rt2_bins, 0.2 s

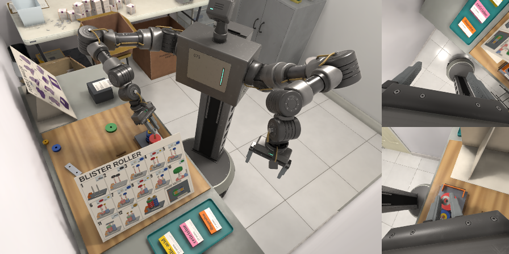R 445 -87 161, -4 57 -82, 100 7 0, 20. L 479 415 315, 0 0 -100, 0 -100 0, 110. Base. Camera 1083 397 1090, -60 -28 -75, -50 86 8

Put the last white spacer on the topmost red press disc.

0 128 128 121 128 128 128 255 128 128 128 128 128 128 0 128 128 128
